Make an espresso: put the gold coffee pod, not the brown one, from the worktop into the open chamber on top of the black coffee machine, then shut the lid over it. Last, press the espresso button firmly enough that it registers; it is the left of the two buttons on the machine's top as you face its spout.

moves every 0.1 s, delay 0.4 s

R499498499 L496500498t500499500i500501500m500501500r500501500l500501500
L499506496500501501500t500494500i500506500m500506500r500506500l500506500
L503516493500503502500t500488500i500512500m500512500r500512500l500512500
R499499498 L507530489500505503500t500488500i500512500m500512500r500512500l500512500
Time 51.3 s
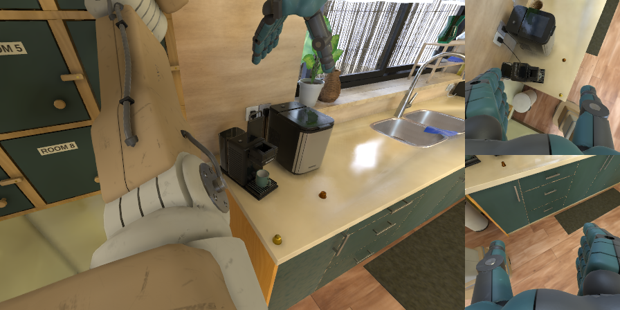C535 R676622219508568572599498490156t500404681i543593684m514593684r486593684l457593684e593596147 L545519397522590538574511433156t500597680i543407683m514407683r486407683l457407683e457496357

L510542485500506505500t500489500i500511500m500511500r500511500l500511500
L512549484501507505500t500490499i500511500m500511500r500511500l500511500e509520513
L510550482501508505500t500490500i500511500m500511500r500511500l500511500e508519512
L508550482500509504500t500490500i500511500m500511500r500511500l500511500e505508506
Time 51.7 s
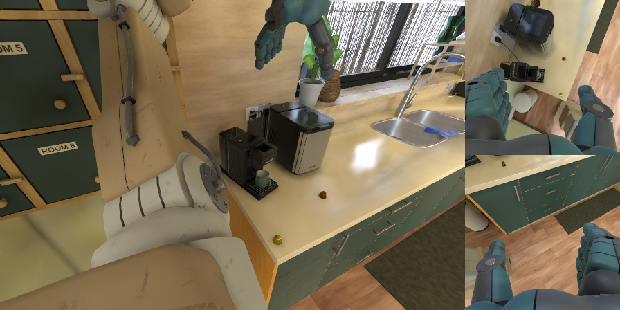C534 R676622219508569572599498490156t500404681i543593684m514593684r486593684l457593684e593596148 L549529394521591537569513429142t500586681i543418684m514418684r486418684l457418684e459500360

L504550482500508504500t500490500i500511500m500511500r500511500l500511500e504511506
L502550482500508503500t500490500i500511500m500511500r500511500l500511500e505523511
L501551482500509503500t500490500i500511500m500511500r500511500l500511500e507538516
L499551483500509503500t500490500i500511500m500511500r500511500l500511500e507544516
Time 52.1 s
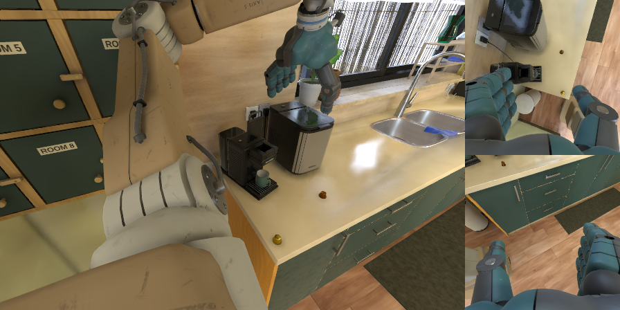C535 R676622219508569572599498490156t500404681i543593684m514593684r486593684l457593684e593596147 L555548388517592536561519423122t500577681i543429684m514429684r486429684l457429684e462506364

L497551483500509503500t500490500i500511500m500511500r500511500l500511500
L495550483500509502500t500490500i500511500m500511500r500511500l500511500
L493549482500509501500t500490500i500512500m500512500r500512500l500512500
L491548482500509501500t500490500i500512500m500512500r500512500l500512500
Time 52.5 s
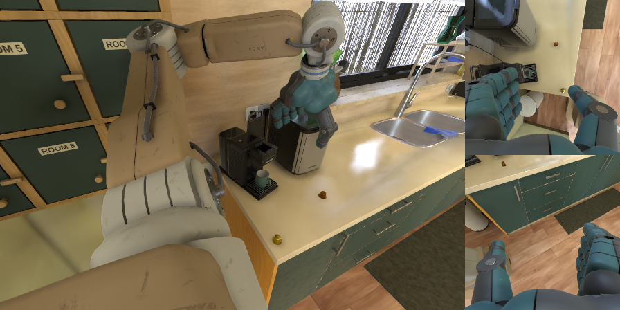C535 R676622219508569572599498490156t500404681i543593684m514593684r486593684l457593684e593596147 L558574380517592534548523415096t500566681i543443684m514443684r486443684l457443684e464518369

L490548482500509501500t500489500i500512500m500512500r500512500l500512500
L489548483500509501500t500489500i500513500m500513500r500513500l500513500
L487549483500509501500t500489500i500506500m500506500r500506500l500506500
L486548483500509500500t500488499i500506499m500506499r500506499l500506499
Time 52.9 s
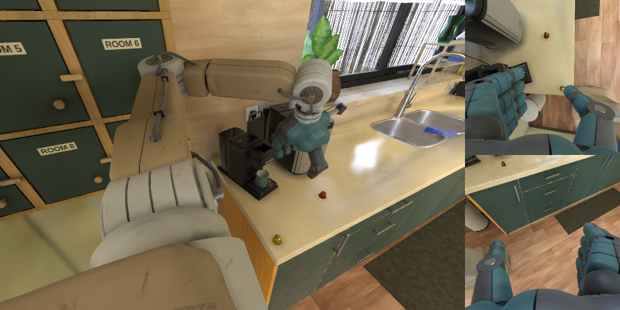C535 R675622219508569572599498490156t500404681i543593684m514593684r486593684l457593684e593596147 L556594374519593532537524410076t500557681i543455684m514455684r486455684l457455684e463533372

L485547482500509500500t500488500
L485547482499509500500t500497499
L485548483499508500500t500490498i500506499m500506499r500506499l500506499
L486548487500508500500t500496499i500501500m500501500r500501500l500501500
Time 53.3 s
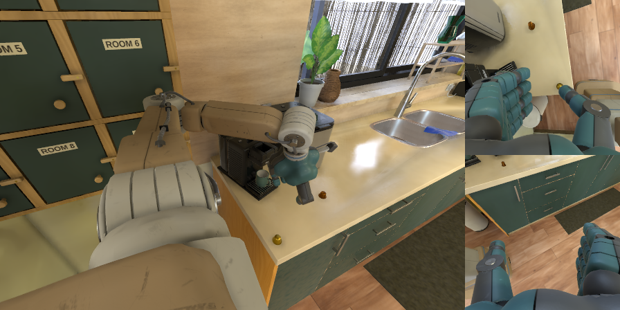C535 R676622219508569572599498490156t500404681i543593684m514593684r486593684l457593684e593596147 L552616367522593530524524406055t500546681i543465684m514465684r486465684l457465684e457556369

L489548490500509500500t500494499i500501500m500501500r500501500l500501500
L493542493500508499500t500487497i500504499m500504499r500504499l500504499
L497534496500507499500t500500501i500499500m500499500r500499500l500499500
L499525499500505499500t500495499i500501500m500501500r500501500l500501500
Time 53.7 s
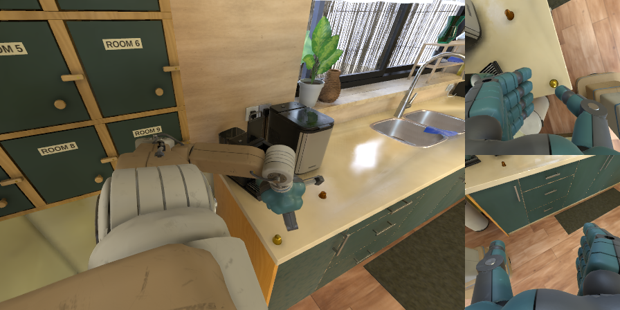C534 R676622219508569572599498490156t500404681i543593684m514593684r486593684l457593684e593596147 L547638360526593526511524404042t500538680i543470683m514470683r486470683l457470683e448582357

L500517499500503499500t500503502i500497501m500497501r500497501l500497501
L499508499500502500500t500502501
L498502499500501500500
hold
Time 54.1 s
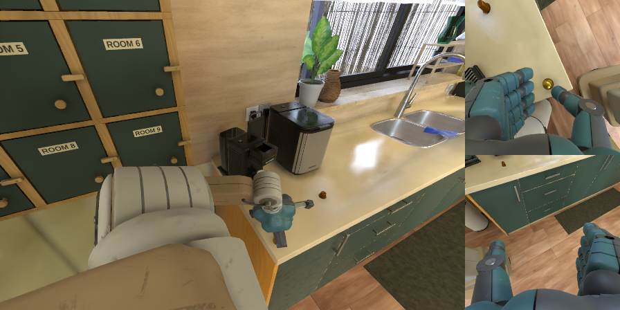C534 R676622220508569572599498490156t500404681i543593684m514593684r486593684l457593684e593596148 L545654359529593523501524403037t500533679i543470683m514470683r486470683l457470683e443597343

Li500499500m500499500r500499500l500499500
hold
hold
hold
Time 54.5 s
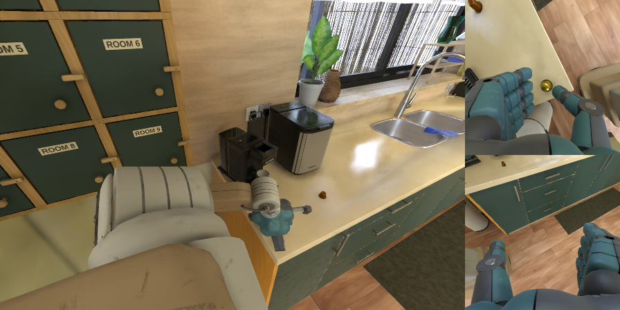C534 R676622220508569572599498490156t500404681i543593684m514593684r486593684l457593684e593596148 L545657358530593522499524403040t500534680i543469683m514469683r486469683l457469683e442599340

L499497499
L499496499
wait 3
L501506500
L503513500t500498500i500503500m500503500r500503500l500503500
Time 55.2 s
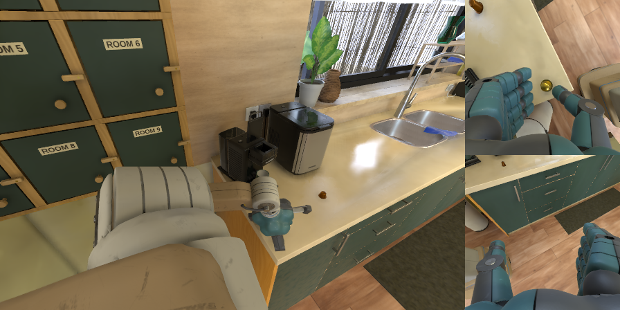C534 R676622220508569572599498490156t500404681i543593684m514593684r486593684l457593684e593596148 L545656358530593522499524403041t500535680i543468683m514468683r486468683l457468683e442599341

L504515500t500499500i500501500m500501500r500501500l500501500
L503514500t500495499i500502500m500502500r500502500l500502500
L502512500t500500501i500499500m500499500r500499500l500499500
L501510500t500497499i500501500m500501500r500501500l500501500
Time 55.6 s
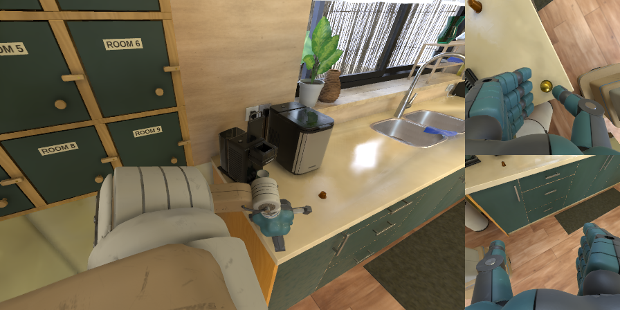C534 R676622220508569572599498490156t500404681i543593684m514593684r486593684l457593684e593596148 L546659359530593522499524403040t500535680i543468683m514468683r486468683l457468683e444602338

L500506501t500499500i500502500m500502500r500502500l500502500
L499503500t500498500i500501500m500501500r500501500l500501500
L499501500t500495499i500502500m500502500r500502500l500502500
Lt500491498i500503499m500503499r500503499l500503499
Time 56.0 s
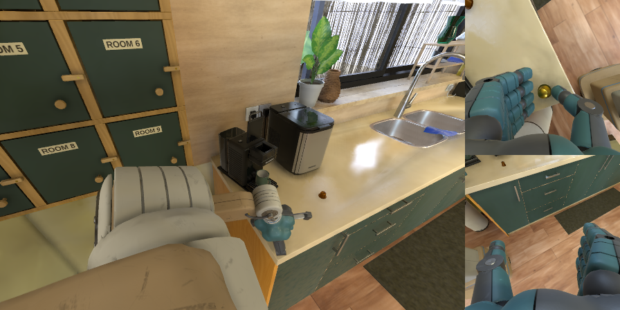C534 R676622220508569572599498490156t500404681i543593684m514593684r486593684l457593684e593596148 L547665359530593522499524403037t500533680i543469683m514469683r486469683l457469683e445608332

Lt500491498i500504499m500504499r500504499l500504499
hold
Lt500505502i500500501m500500501r500500501l500500501
hold
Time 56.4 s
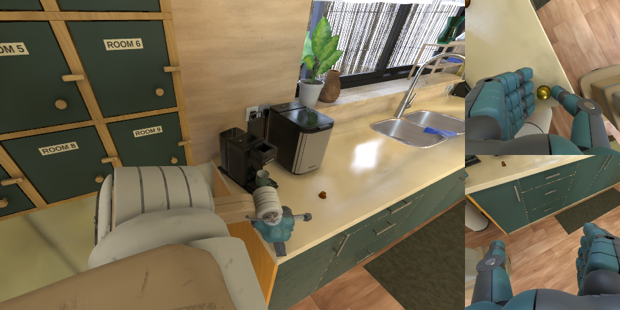C534 R676622220508568572599498490156t500404681i543593684m514593684r486593684l457593684e593596148 L548666359530593522499524403032t500529679i543471683m514471683r486471683l457471683e446608332

L498498499
Lt500506501i500499500m500499500r500499500l500499500
Lt500506501
Lt500506501
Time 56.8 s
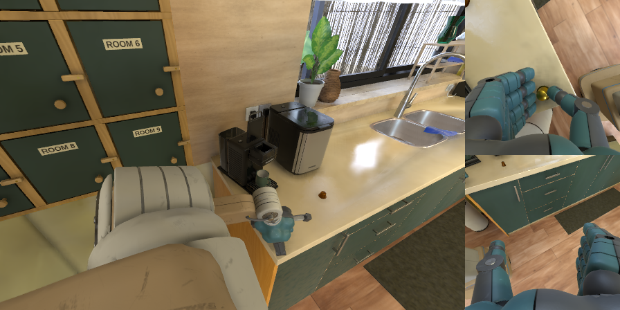C534 R676622220508569572599498490156t500404681i543593684m514593684r486593684l457593684e593596148 L548666359530593522499524403027t500526679i543473683m514473683r486473683l457473683e446609331

Lt500506502
Lt500507502
L498499499t500497501i500505500m500505500r500505500l500505500
L498498499t500491501i500511500m500511500r500511500l500511500
Lt500498500i500501500m500501500r500501500l500501500
L499498500t500493498i500502499m500502499r500502499l500502499
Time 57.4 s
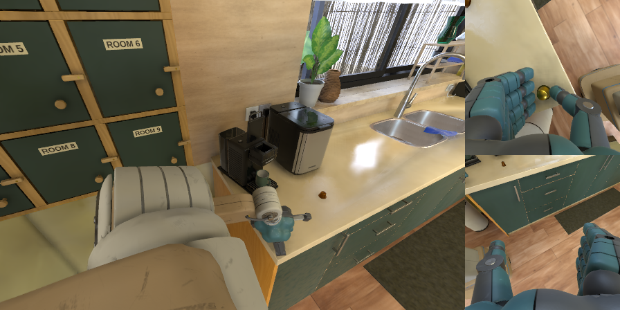C534 R676622220508569572599498490156t500404681i543593684m514593684r486593684l457593684e593596148 L547666359530593523499524403031t500529680i543472683m514472683r486472683l457472683e446608332

Lt500490497i500503499m500503499r500503499l500503499
Lt500489497
hold
Lt500493498
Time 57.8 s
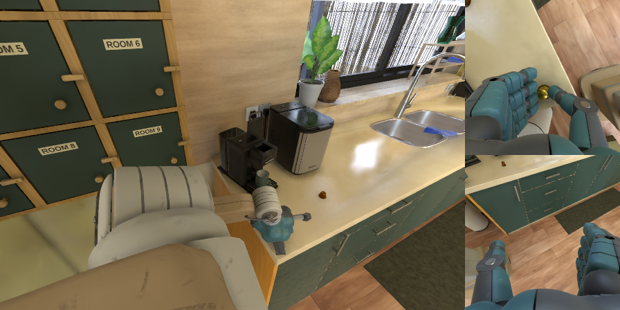C534 R676622220508568572599498490156t500404681i543593684m514593684r486593684l457593684e593596148 L547666359530593522499524403022t500525680i543477683m514477683r486477683l457477683e445608332

L499496500i500504499m500504499r500504499l500504499
L499491500501501501500
L500483501501504503500
L500474503502506504500
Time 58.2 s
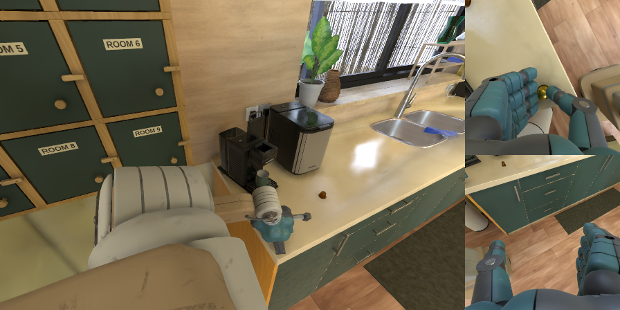C534 R676622220508569572599498490156t500404681i543593684m514593684r486593684l457593684e593596148 L547666359530593522499524403016t500521679i543479683m514479683r486479683l457479683e445608332

L502467509502508506500
L505463518503509507500
L508460527503509507500
L508461531503508507500
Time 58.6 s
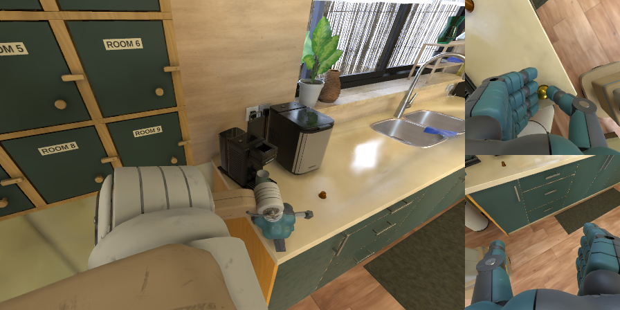C534 R676622220508569572599498490156t500404681i543593684m514593684r486593684l457593684e593596148 L547659360528593523494525403015t500521679i543479683m514479683r486479683l457479683e446604338

L507462533503508507500
L507462533503508507500
L505461534502507506500
L504461534502507506500
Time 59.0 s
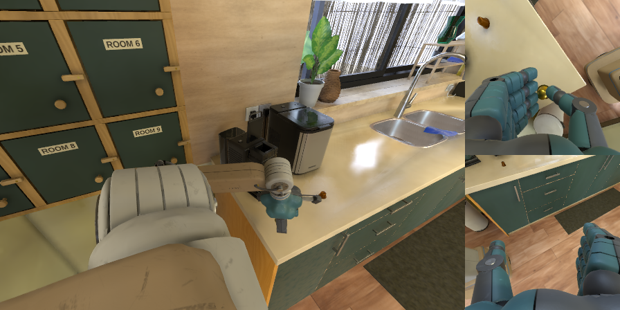C534 R676622220508569572599498490156t500404681i543593684m514593684r486593684l457593684e593596147 L551644370521595523478528406015t500521679i543480683m514480683r486479683l457480683e454588356

L503462533501507506500
L502462533501507505500
L500462535500507505500
L497462535499507505500
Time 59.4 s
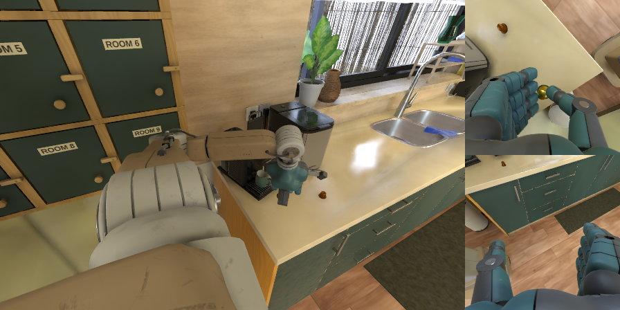C535 R676622219508569572599498490156t500404681i543593684m514593684r486593684l457593684e593596147 L553628385514596524465528410015t500521679i543480683m514480683r486479683l457480683e461570367

L495463535498507505500
L492465535498507506500
L488470536497507506500
L485476539497507506500
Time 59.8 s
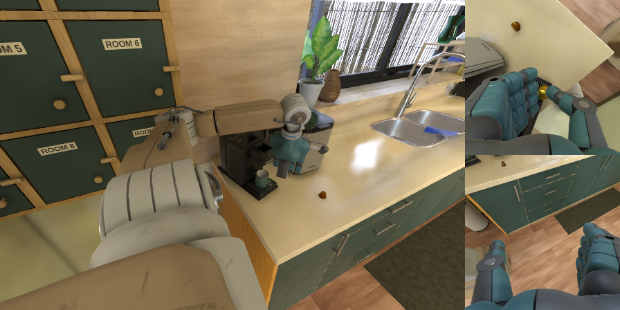C535 R675622219508569572599498490156t500404681i543593684m514593684r486593684l457593684e593596147 L554613400509597521453523415015t500521679i543480683m514480683r486479683l457480683e466558371

L483486537496507505500
L483496529497506504500
L486502520498504503500
L489503513499502502500
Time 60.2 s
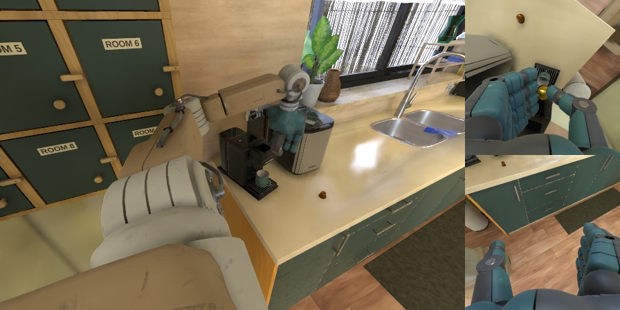C535 R675622219508569572599498490156t500404681i543593684m514593684r486593684l457593684e593596147 L550600417503599515443514419015t500521679i543480683m514480683r486479683l457480683e474554373

L492502507500501501500
L496500501501501501500
hold
hold
